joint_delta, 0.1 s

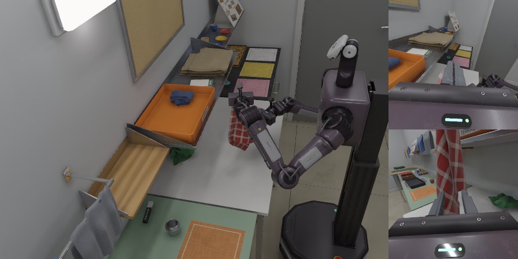R joints -12 11 -4 127 -48 -10 25, 460 -4 235, 59 81 0, 81 -59 0, 34. L joints 53 42 -11 107 -68 22 74, 514 82 489, 24 -96 -10, -97 -24 0, 2. Torso joints 720. Base. Camera 258 1483 1324, 27 -76 -59, -96 -28 -8

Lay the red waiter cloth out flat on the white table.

R512496493491503494498488 L500500500499500501500498 B500500500
